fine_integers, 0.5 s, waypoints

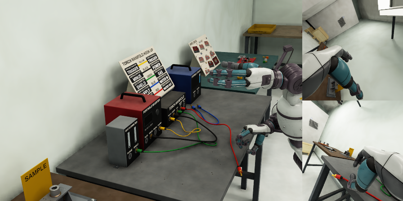R 558 37 60, 52 44 -73, 72 25 65, 14, tips 24 34 133, 26 83 135, 9 54 93. L 693 376 547, 95 -31 10, -31 -95 -2, 119, tips 21 14 152, 30 -130 154, 6 -130 154. Base. Camera 771 1508 881, 13 -92 -36, -99 -12 -4
55765,3711,6050,14836,23093,10269,1425,2375,3373,13324,2577,8274,13518,888,5403,9278,69290,37563,54724,19491,-3298,21524,11900,2144,1355,15193,2994,-12963,15359,579,-13014,15448,0,0,0

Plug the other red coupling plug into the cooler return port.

55414,5336,5108,14803,23121,10457,1436,2382,3353,13340,2578,8279,13513,889,5405,9290,69279,37582,54740,19481,-3305,21526,11900,2135,1349,15194,2995,-12955,15362,579,-13005,15450,-1,3,-2
